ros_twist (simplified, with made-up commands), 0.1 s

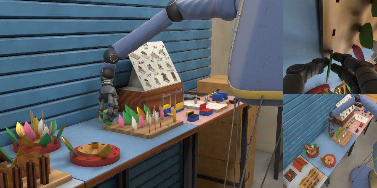R 740 -406 35, -12 61 -78, -81 39 44, 4, tips 0 -13 177, 15 15 178, -15 12 178. Base. Camera 274 1370 503, 16 -97 -19, -99 -16 -1

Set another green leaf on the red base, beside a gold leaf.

twist: {linear: {x: 0.000, y: 0.000, z: 0.000}, angular: {x: 0.00, y: 0.00, z: 0.00}}
gripper: {position: 0.000}
thumb: {thumb_x: 0.000, thumb_y: 0.030, thumb_z: -0.015}
index: {index_x: 0.000, index_y: -0.020, index_z: -0.013}
middle: {middle_x: 0.000, middle_y: -0.011, middle_z: -0.016}
cmd_vel: {linear: {x: 0.000, y: 0.000}, angular: {z: 0.00}}
